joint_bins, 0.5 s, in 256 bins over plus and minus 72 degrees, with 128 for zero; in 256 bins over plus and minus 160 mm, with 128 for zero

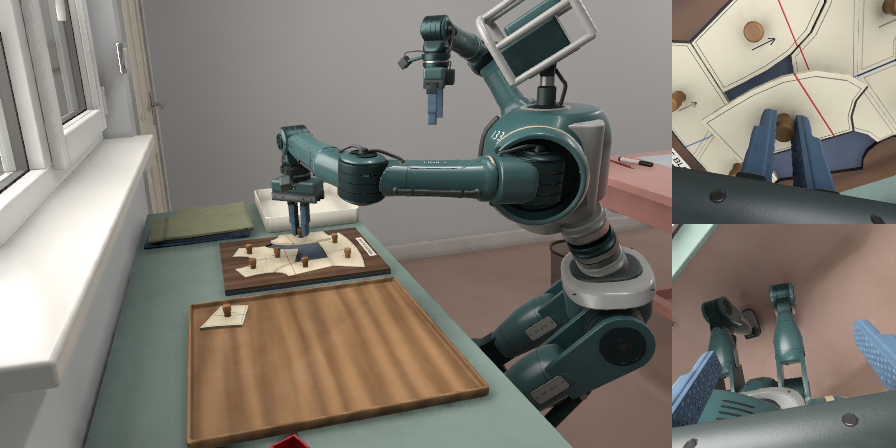R joints 145 48 -98 117 -42 103 -108, 281 -178 294, 0 0 -100, 0 -100 0, 110. L joints 94 24 -87 73 -88 95 -48, 549 118 77, 0 -1 -100, 99 -14 0, 14. Torso joints 243. Base. Camera 90 1295 495, 29 -91 -31, -96 -29 -5

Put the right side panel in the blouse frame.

128 128 128 128 128 128 128 255 124 98 126 87 125 123 102 0 128 128 128 128
